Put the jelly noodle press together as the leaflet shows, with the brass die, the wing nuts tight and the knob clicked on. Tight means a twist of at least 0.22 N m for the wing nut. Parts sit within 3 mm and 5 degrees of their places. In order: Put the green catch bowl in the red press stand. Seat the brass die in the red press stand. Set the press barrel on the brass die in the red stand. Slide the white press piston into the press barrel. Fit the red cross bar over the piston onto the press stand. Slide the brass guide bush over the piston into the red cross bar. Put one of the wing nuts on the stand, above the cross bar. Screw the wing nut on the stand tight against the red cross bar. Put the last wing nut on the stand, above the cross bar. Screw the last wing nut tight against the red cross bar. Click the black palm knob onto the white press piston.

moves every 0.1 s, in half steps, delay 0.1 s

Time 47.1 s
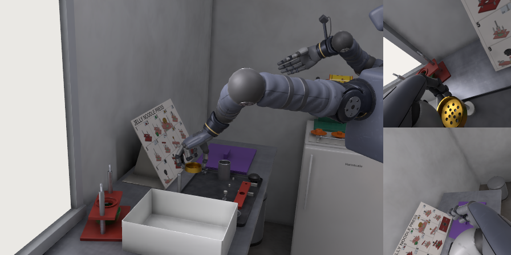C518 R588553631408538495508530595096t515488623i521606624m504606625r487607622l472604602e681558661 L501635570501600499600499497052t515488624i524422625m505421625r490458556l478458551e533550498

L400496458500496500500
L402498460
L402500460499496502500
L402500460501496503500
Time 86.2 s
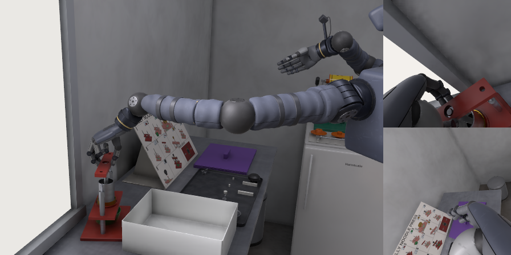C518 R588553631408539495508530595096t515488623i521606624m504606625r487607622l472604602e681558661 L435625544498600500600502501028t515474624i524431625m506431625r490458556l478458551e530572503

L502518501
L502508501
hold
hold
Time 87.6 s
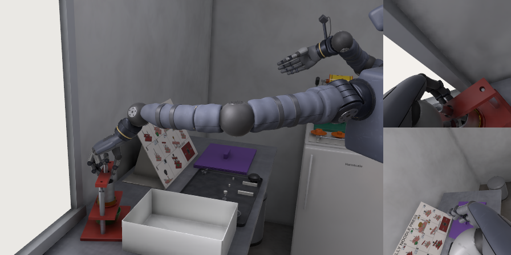C518 R588553631408539495508530595096t515488623i521606624m504606625r487607622l472604602e681558661 L435632544499600501600501501028t515474624i524431625m506431625r490458556l478458551e529574503

L502508501
L502508501
L503508499
L501508498
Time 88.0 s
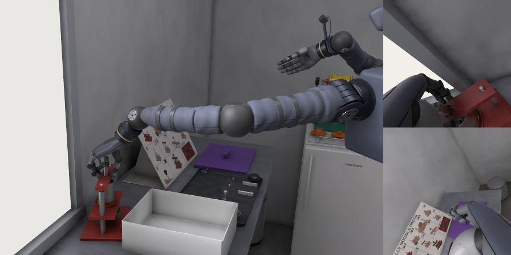C518 R588553631408539495508530595096t515488623i521606624m504606625r487607622l472604602e681558661 L435635544499600501600501501028t515474624i524431625m506431625r490458556l478458551e529575504

L500508500
L502508501
hold
hold
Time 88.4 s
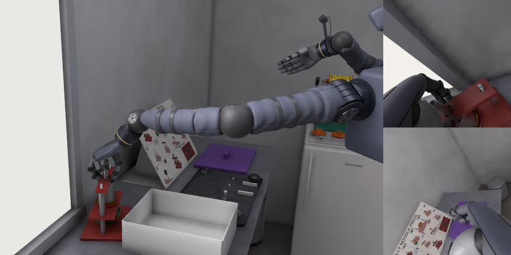C518 R588553631408539495508530595096t515488623i521606624m504606625r487607622l472604602e681558661 L435637543499600501600501502028t515474624i524432625m506431625r490458556l478458551e529576504

hold
Lt501481494i499510497m500510496
Lt500498500i500501500m500501500
Lt500501500i500499500m500499500
Lt500502500i500497500m500498500
Lt500503500i500496500m500497500
Lt500508500i500493500m500493500r500501502l500501501
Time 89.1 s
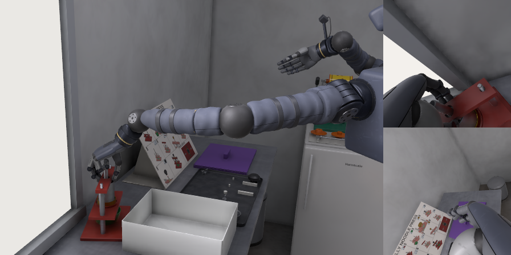C518 R588553631408539495508530595096t515488623i521606624m504606625r487607622l472604602e681558661 L435636543499600501600501502033t515477624i524429625m506429626r490458556l478458551e529575504

L500500500m500493500r500501504l500501503
Lt500505500i500497500m500496500l501502506
Lt500501500r500501506l500501504
Lr500501505
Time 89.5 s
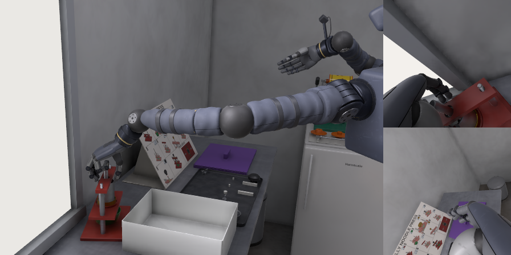C518 R588553631408539495508530595096t515488623i521606624m504606625r487607622l472604602e681558661 L435637543499600501600501501047t515484624i524423625m506422626r490459560l478460555e529576504

L502488501r500501505l500500502
L502462501r500500502
L500438500r500500502
L501422498l500500502
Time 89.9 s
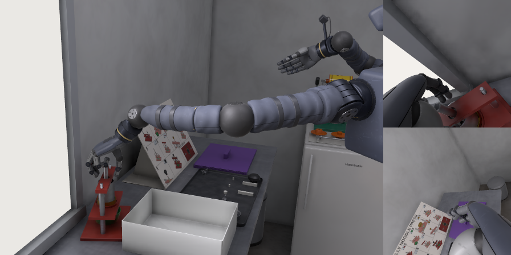C518 R588553631408539495508530595096t515488623i521606624m504606625r487607622l472604602e681558661 L435631544499600501600501502046t515484624i524423625m506423626r490460565l478460557e529574504

L515422503498504503500t500497500i500501500m500502500l501501502
L544438510498510511500t501490499i499505500m500505499r500500499l501501500
L572464518500514517500t500496500i500502500m500502500r499500500l501501501e538404429
L595490524501518520500t500501500r499500500l500500501e547400435
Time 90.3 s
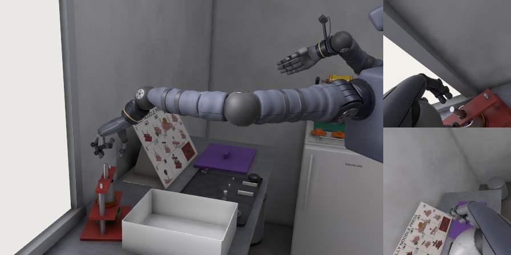C518 R588553631408539495508530595096t515488623i521606624m504606625r487607622l472604602e681558661 L440617545493600500600507497038t515478624i524426625m506426625r490460566l479461558e532565497

L608508526501520520500r500500501e547414449
L610516527499522519500i500499500e541438461
L607520527499522516500
L604524525497520512500
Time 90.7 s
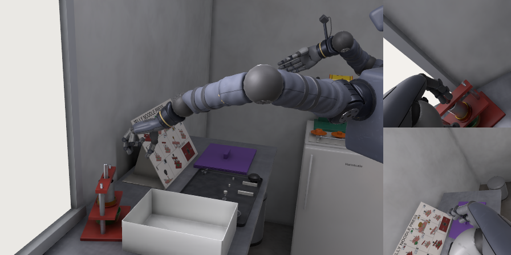C518 R588553631408538495508530595096t515488623i521606624m504606625r487607622l472604602e681558661 L463618550477597501596523482041t515481624i524425625m506425626r490460566l478461560e541547486

L603528522495520507500
L601530523492520502500
L597534520489518498500
L595540521487516491500
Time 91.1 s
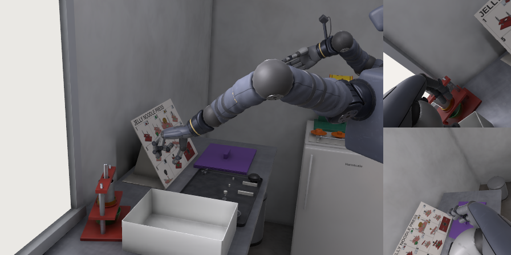C518 R588553631408539495508530595096t515488623i521606624m504606625r487607622l472604602e681558661 L485624555473596501591526467042t515481624i524425625m506425626r490460566l478461560e546543481

L591544519483516486500
L590546518481516485500
L588550516482514483500
L583556513484512484500
